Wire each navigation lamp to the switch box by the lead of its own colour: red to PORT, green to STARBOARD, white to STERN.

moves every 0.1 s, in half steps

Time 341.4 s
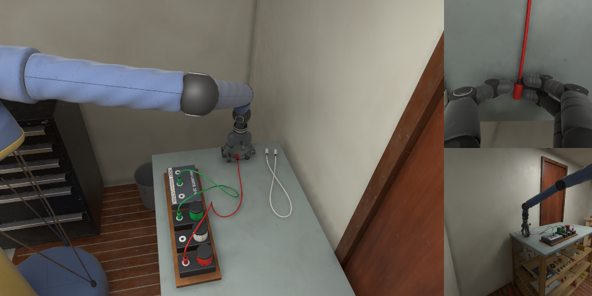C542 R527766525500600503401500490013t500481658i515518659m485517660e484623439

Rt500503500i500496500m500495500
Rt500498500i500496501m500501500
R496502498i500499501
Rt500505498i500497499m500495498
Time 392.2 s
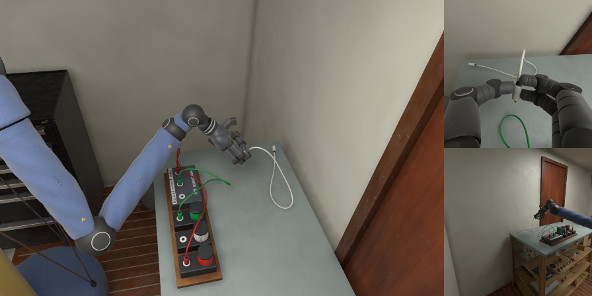C542 R530714479574567502504499400006t500484658i515511660m485514660e407725395

R432470418501500454500e353540434
R430470415499500454500e341530425
R428474411499502454500e345508408
R426480409501504456500e355488402
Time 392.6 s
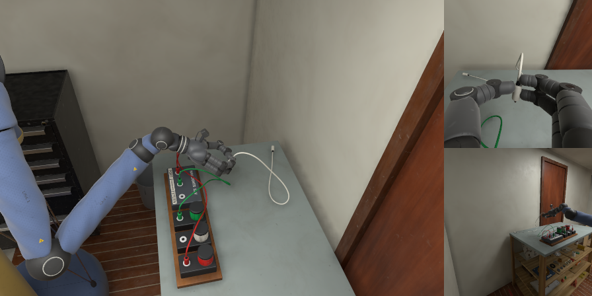C542 R514707460593538503505497400006t500484658i515511660m485514660e377730378

R424488407501508458500e361478405
R419494405499510462500e366474419
R414502408500510468500
R410510410498512476500
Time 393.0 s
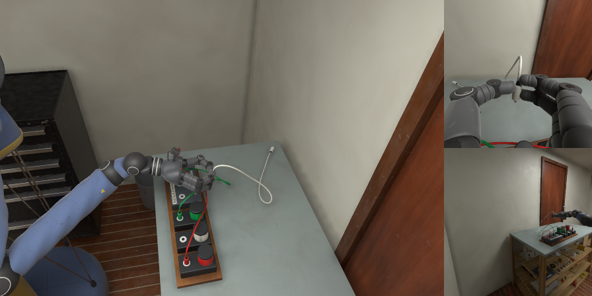C542 R497706441599515498499496400006t500484658i515511660m485514660e348725361

R408516412499514482500e371470463
R406524416499514486500e377466466
R404530420497514490500e380460470
R403534422498512494500e382456474
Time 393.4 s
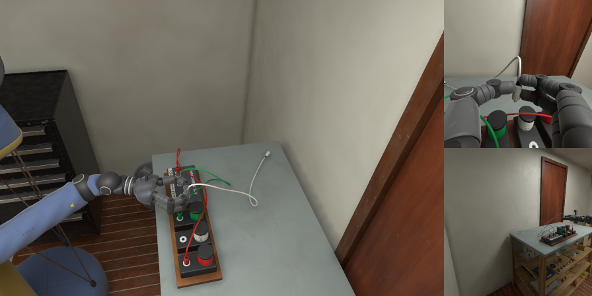C542 R477711423599507489490494401006t500484658i515511660m485514660e321718353

R403538428498510498500e388448473
R405546430498508500500e396438469
R409554432e407424458
R432564440498494498500
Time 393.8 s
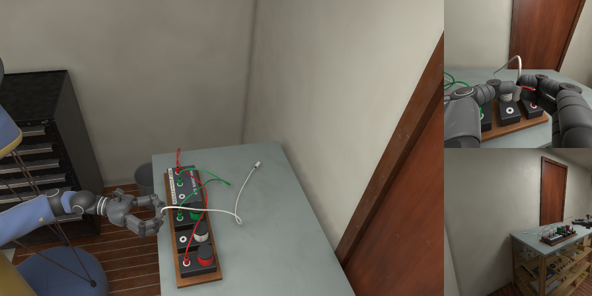C542 R458722408599507486486494401006t500484658i515511660m485514660e298704346

R473576460498476494500
R521578481497466490500
R558568502497466490500
R576548521499476492500
